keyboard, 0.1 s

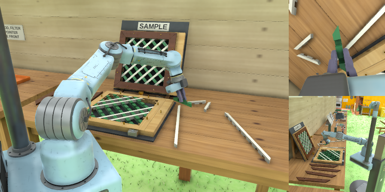R 195 441 1068, 31 92 -23, -76 9 -64, 15. Base. Camera 524, 0 37 93, 100 0 0

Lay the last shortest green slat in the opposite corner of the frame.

> a24 w12 e2 j1 x15
